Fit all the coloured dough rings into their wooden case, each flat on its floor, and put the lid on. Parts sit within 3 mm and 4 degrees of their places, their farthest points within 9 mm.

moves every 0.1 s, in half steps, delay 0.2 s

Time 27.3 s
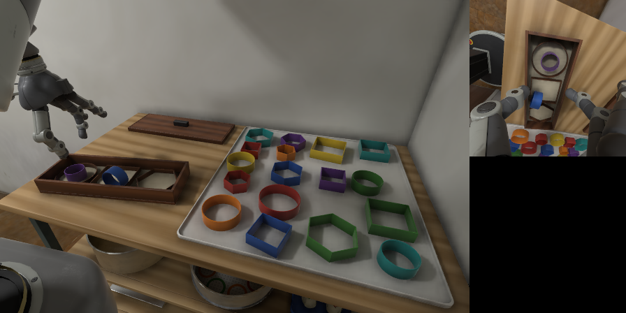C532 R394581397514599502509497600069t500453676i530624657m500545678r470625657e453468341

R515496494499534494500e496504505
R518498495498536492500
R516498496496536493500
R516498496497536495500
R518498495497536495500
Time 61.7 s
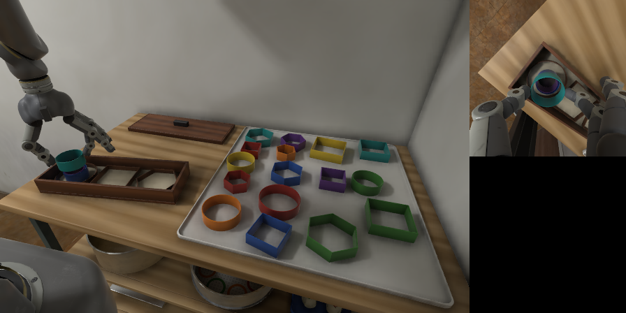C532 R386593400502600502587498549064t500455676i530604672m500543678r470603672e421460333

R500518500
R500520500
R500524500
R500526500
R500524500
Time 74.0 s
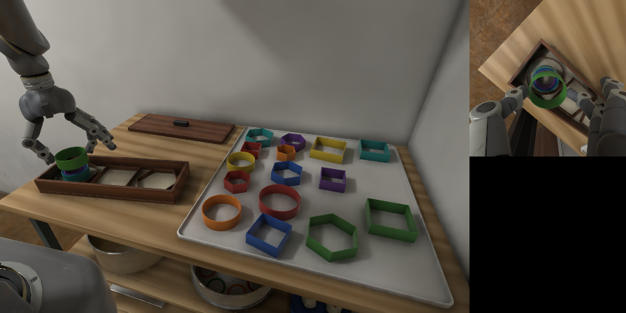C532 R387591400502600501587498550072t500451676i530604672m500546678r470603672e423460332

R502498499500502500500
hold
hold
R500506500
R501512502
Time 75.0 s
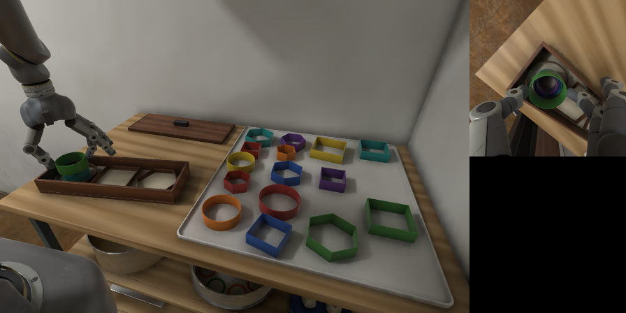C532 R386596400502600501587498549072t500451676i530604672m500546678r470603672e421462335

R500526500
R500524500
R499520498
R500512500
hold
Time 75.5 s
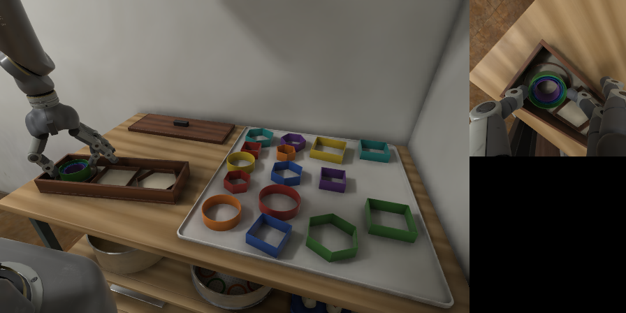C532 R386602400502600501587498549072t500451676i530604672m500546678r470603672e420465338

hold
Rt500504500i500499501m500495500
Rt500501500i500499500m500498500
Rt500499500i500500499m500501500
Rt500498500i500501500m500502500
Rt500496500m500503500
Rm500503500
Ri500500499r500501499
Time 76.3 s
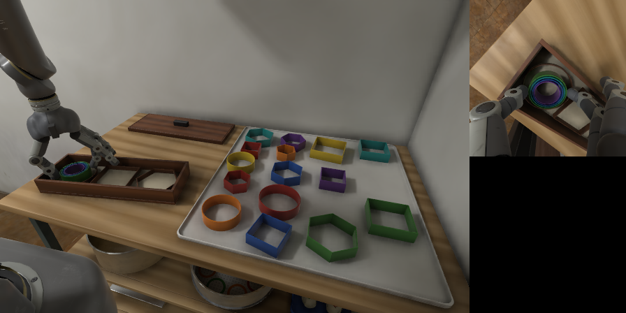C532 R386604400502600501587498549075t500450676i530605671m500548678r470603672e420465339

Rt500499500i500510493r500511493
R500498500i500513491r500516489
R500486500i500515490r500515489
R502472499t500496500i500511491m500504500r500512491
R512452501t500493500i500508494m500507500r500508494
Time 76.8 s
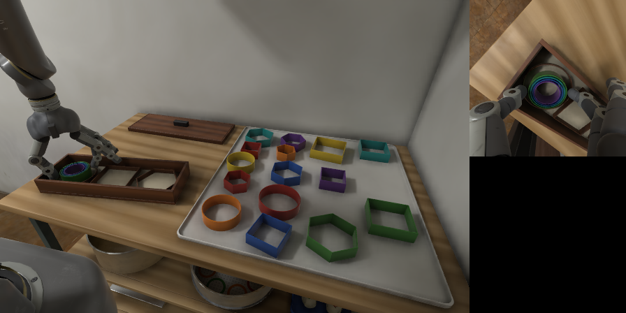C532 R386604400502600501587498549080t500447676i530614665m500550678r470614665e420465339

R526440502m500507500r500505496
R559448506500502500500i500503497
R588464509
R603478512500502500500r500503497e551484485
R605488511
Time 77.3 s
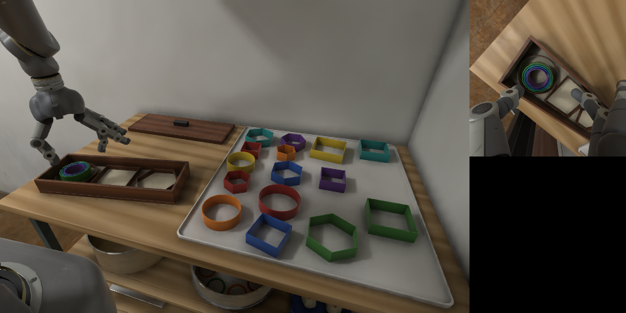C532 R395591401502600502588497548093t500441676i530624658m500557678r470622660e425459332

R605492511500502500500
R605494511499504498500
R607498511499504498500
R607500511r500504496
R607500511500504500500
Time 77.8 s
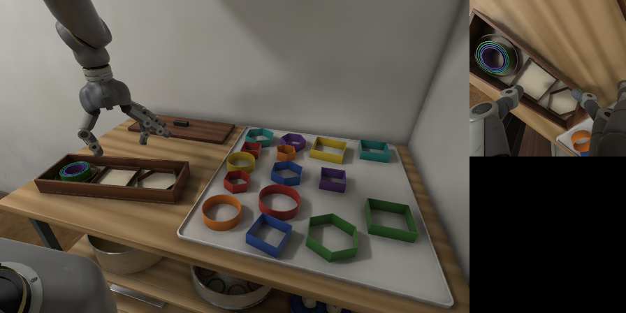C532 R424588404502600502589497546093t500441676i530624657m500557678r470622660e437456329

R605500511
R605502511r500503497
R605502511499502498500
R607502511499504498500
R607504512500504500500e549516508
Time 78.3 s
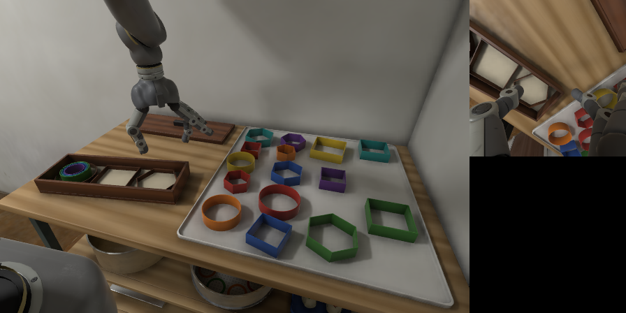C532 R453588407502600501590498544093t500441676i530624657m500557678r470621660e448457329

R605506511500504500500r500503497
R605508511
R605510511502502499500
R602514511502504499500r500503497
R592524509
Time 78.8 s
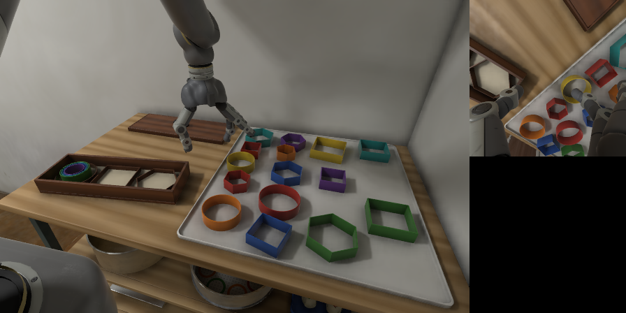C532 R483590410502600501591498542093t500441676i530624657m500557678r470620661e461462332

R576532508
R546532506r500503497
R519526502
R504514500r500503497
R500504500r500503497
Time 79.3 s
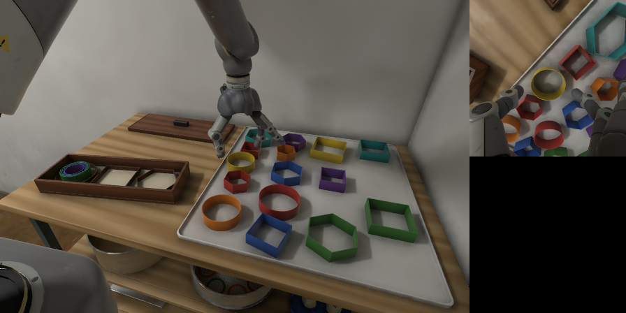C532 R502597413502600501592498540093t500441676i530624657m500557678r470618663e471470336

hold
hold
R499506498m500499500r500509492
R501516497t500503500i500498502m500494500r500507494
R501524497t500499500i500501500m500499500r500509493
R500526500t500503500i500498502m500495500r500505496
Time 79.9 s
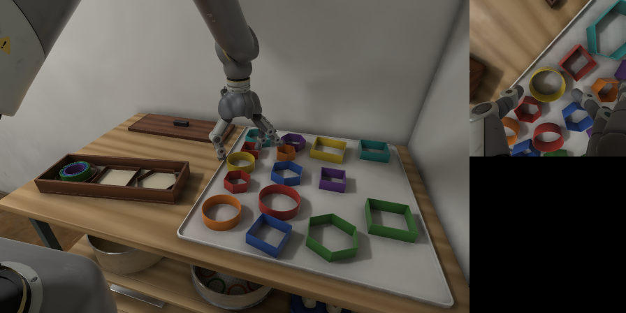C532 R502599412502600501591497540093t500441676i530624657m500557678r470616664e472471337

R500524500t500500499i500501499m500502500r500505496
R500518500t500501500
Rr500501499
Rt500499500
Rr500502498
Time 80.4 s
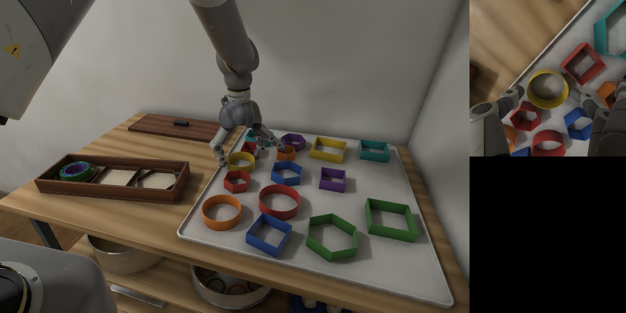C532 R503605412502600501591497540089t500442676i530624657m500555678r470624658e473474339

R500500500t500505500m500495500
hold
Rm500495500
Rt500505500m500495500
Rt500505500m500495500
Rt500502500i500499501m500497500r500502498
Rt500504500i500495504m500493500r500499501
Ri500493506r500495504
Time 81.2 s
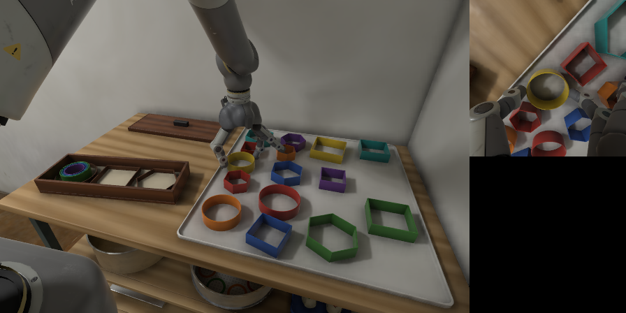C532 R503605412502600501591497540081t500447676i530625657m500551678r470622659e473474339

R500494500t500505500i500492506m500492500r500494505
R500482500i500492506r500494505
R497462499i500492506m500493499r500494504
R493442499i500493505r500496503
R470438498i500493505
R434446494i500493505r500496503e467462474
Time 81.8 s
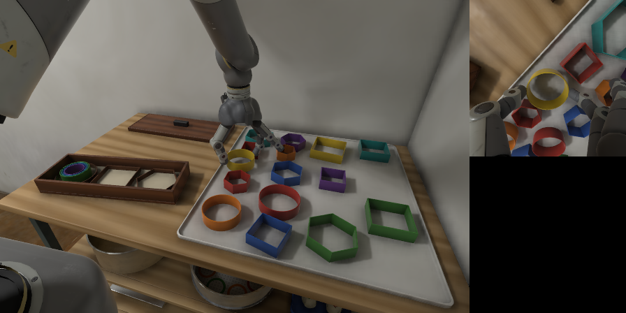C532 R502601412502600502592497540080t500447676i530614665m500550678r470615665e472472338

R405462490498498501500i500493504r500497502
R397474488
R395486489498496501500
R393490489i500499501r500499501
R393492489500496500500
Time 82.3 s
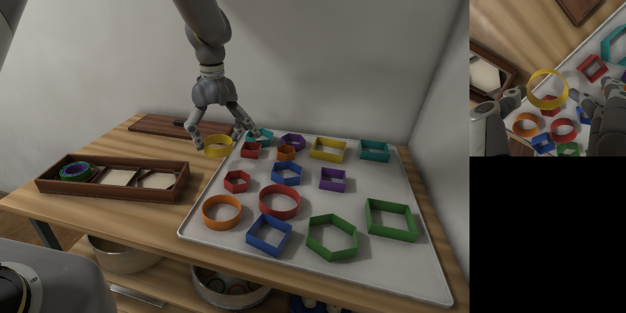C532 R484588410502600502591497541080t500447676i530604671m500550678r470610669e462462331

R393494489
R393496488498498501500r500502498
R395498489498498501500
R395498489500496500500
R393498489
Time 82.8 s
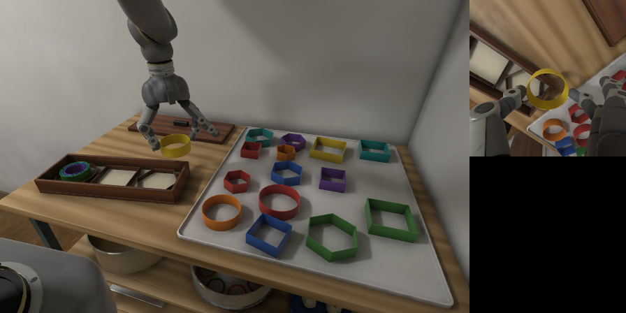C532 R454587407502600501590497544080t500447676i530603672m500550678r470609669e449457328

R393500489499496503500e469498500
R393500489e470500502
R395502489500498500500e465502502
R393502488500496500500
R393504488
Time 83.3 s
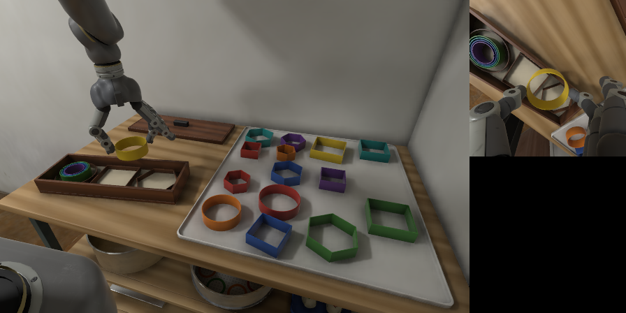C532 R425586404502600501589498546080t500447676i530603672m500550678r470606671e439455328

R393506489501498502500
R401510490501498502500
R410516490
R431522493500498500500
R462524497
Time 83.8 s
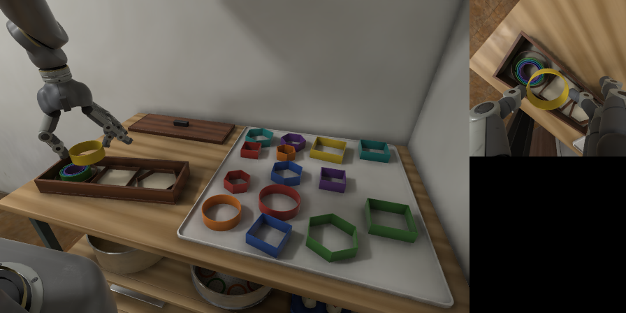C532 R396588401502600501588498548080t500447676i530603672m500550678r470606671e427457330

R486518498
R497508499
hold
hold
R502506499
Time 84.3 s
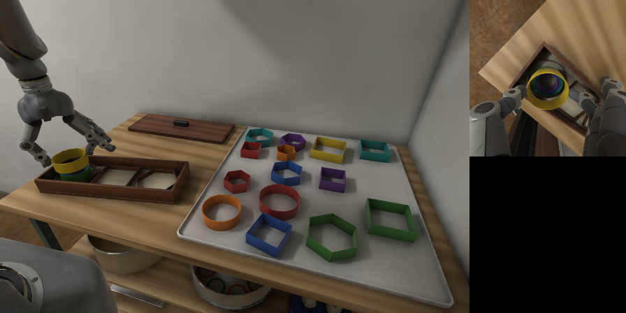C532 R385593400502600501587497549080t500447676i530603672m500550678r470606671e422461333

R502512499
R503514501
R503516501
R500518500
R499520498
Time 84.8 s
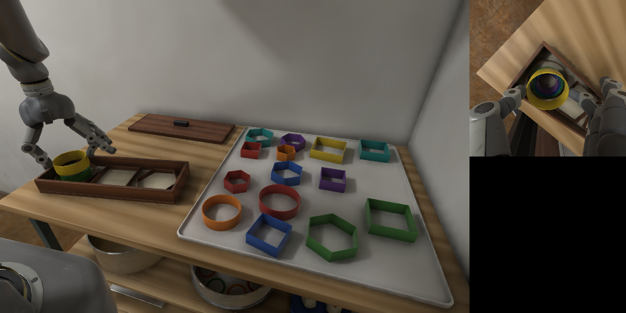C532 R386595400502600501587498549080t500447676i530603672m500550678r470606671e422461334

R500524500
R500526500
R500524500
R500520500
R502510499
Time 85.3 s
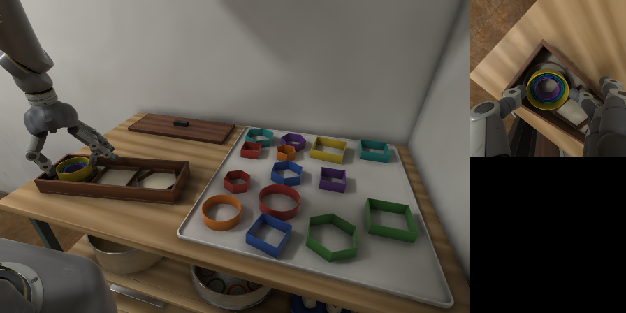C532 R386602400502600501587498549080t500447676i530603672m500550678r470606671e420465338

R502502499
hold
hold
Rt500502500m500496500r500503498
R500500500t500499500m500499500r500501500
Rt500498500m500502500
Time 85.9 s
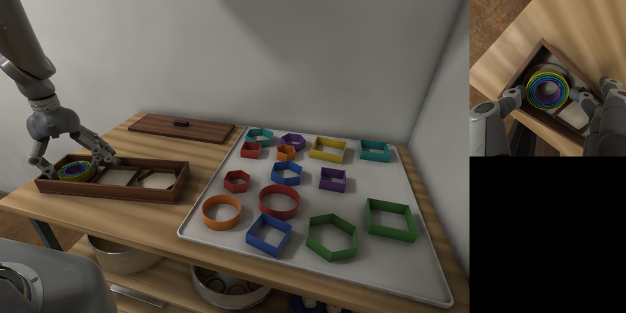C532 R386604400502600501587498549080t500447676i530603672m500550678r470606671e420465338

Rt500497500m500503500
Rt500497500m500504500r500500501
Rt500497500i500501499
Rt500498500i500510494r500508494
Ri500515490r500513491
R500494500i500516489
R500482500i500512491r500508494
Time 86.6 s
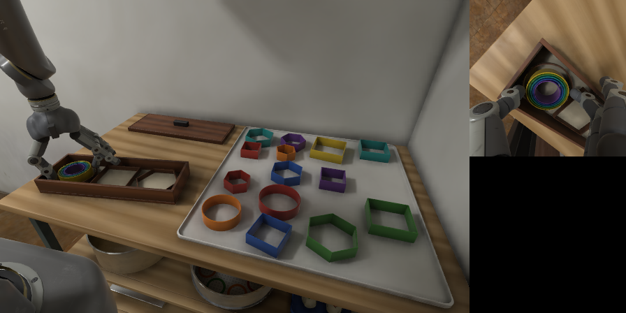C532 R386604400502600501587498549088t500443676i530605671m500554678r470607671e420465338

R504464498t500493500i500508493m500507500r500505496
R513446495i500505496r500505496
R534444487500494500500
R564454476500486500500r500505496e547462460
R587470469498480501500r500505495
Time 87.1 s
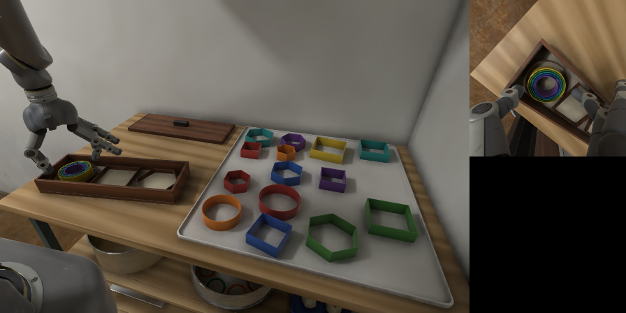C532 R387597399502600502587497549097t500439676i530623659m500559678r470618663e422461334

R595482467498476501500
R594490465500474500500r500504496
R594494463499474498500
R596496464499472498500
R596498464499472498500
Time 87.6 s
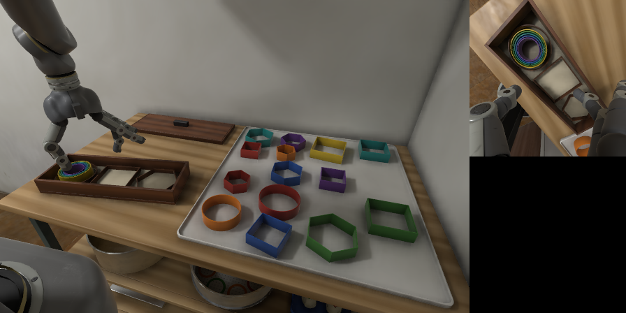C532 R409589391501600503576498565101t500437676i530624657m500561678r470620661e435452322

R596498464497474499500r500505496
R596498464498474501500
R596500464500474500500
R594502465499474498500r500501499
R594504465499472498500
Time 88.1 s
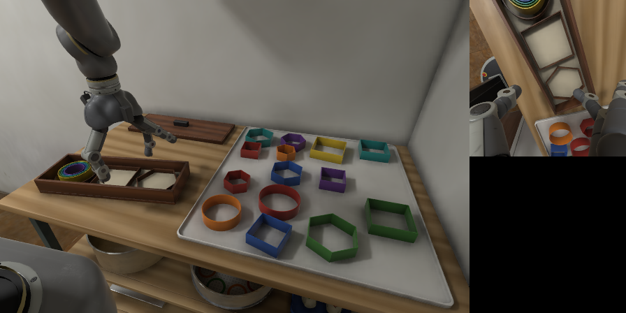C532 R436588381500600502556498583101t500436676i530624657m500561678r470624658e444447312

R594504465499472498500
R596504464499474498500
R596506464499474498500
R595510467500472500500
R594512465500474500500
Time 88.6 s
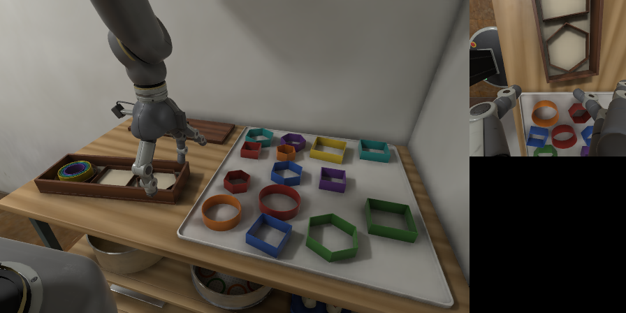C532 R462589371500600503533497594101t500436676i530624657m500561678r470625656e452446305

R589520468499480498500
R576528472499486498500
R553532482499492498500
R526530489
R507520496
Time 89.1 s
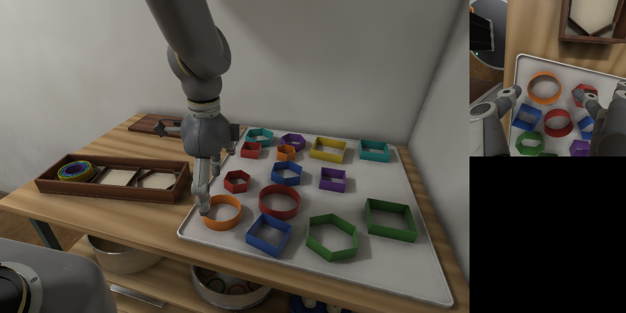C532 R487594363500600503512497599101t500436676i530624657m500561678r470625656e462448304

hold
hold
hold
R499508498t500502500m500496500r500499501e511504499
R501516497t500505500i500496503m500492500r500495504e515508503
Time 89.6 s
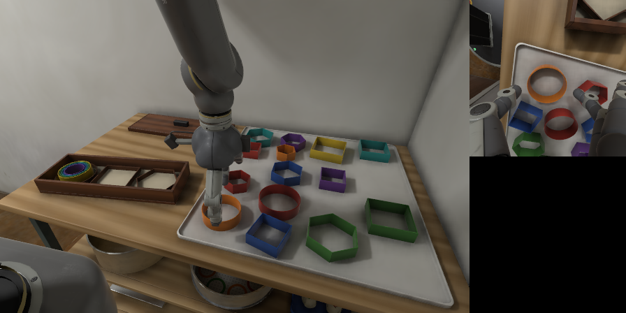C532 R490598361500600502511498599101t500436676i530624657m500561678r470625657e466450306

R502524499t500502500i500500499m500497500r500499501e513510511
R500526500t500500499i500501499m500502500r500501499e513510516
R498522501t500499500e512508514
R500516500t500499500r500501499e508506512
R500510500e503504505
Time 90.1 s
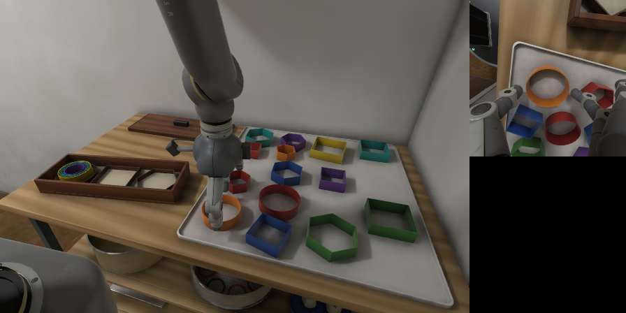C532 R490603361500600502511498599095t500439676i530623658m500557678r470624658e469452308

Re501502502
hold
Rt500505500m500496500
Rt500506500m500495500
Rm500495500
Rm500495500
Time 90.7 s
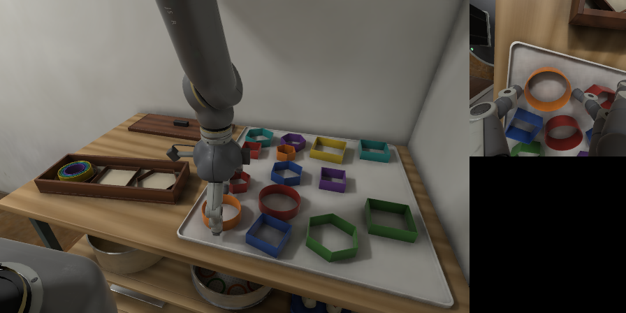C532 R490605361500600502511498599098t500438676i530625657m500559678r470624657e470453310

Rt500497500m500499500
Rt500500501i500498502m500495500r500498502
R500498500t500502500i500494505m500493500r500493506
R500488500t500504500i500493506m500492500
R500474500t500505500i500492506m500493500r500493506
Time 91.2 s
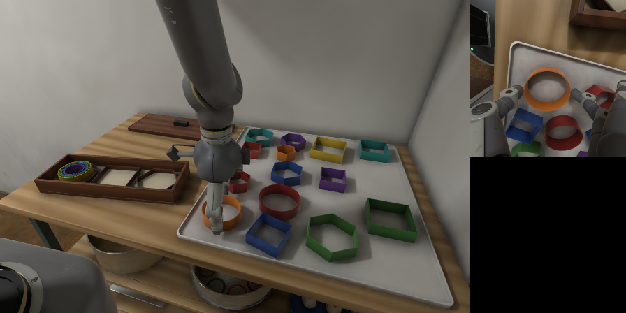C532 R490605361500600502511498599090t500441676i530623658m500554678r470623659e470453310

R496456500t500505500i500492506r500492506
R488442504500498500500i500492506m500493500r500493505
R461442516500494500500i500492505r500496503
R431450527500490500500t500505500i500493505r500496503
R414466533500484500500i500495503r500496503
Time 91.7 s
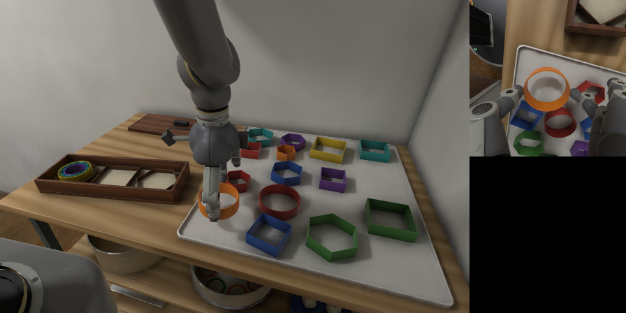C532 R488594362501600503510497599088t500441676i530612667m500553678r470612667e465449304

R406480535500480500500i500495503r500497502
R406488535499480503500i500497501r500499500
R405492538501480502500i500497501r500501499
R404494536501480502500i500498501r500499500
R404496536500478500500r500496502
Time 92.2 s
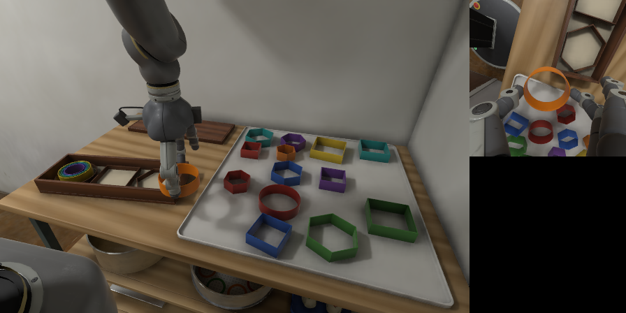C532 R464587371500600503493497600088t500441676i530604672m500553678r470609669e454446302

R404496536500478500500
R404498536501480502500r500495502
R404498536501480502500
R404498536501480502500
R404500536501480502500
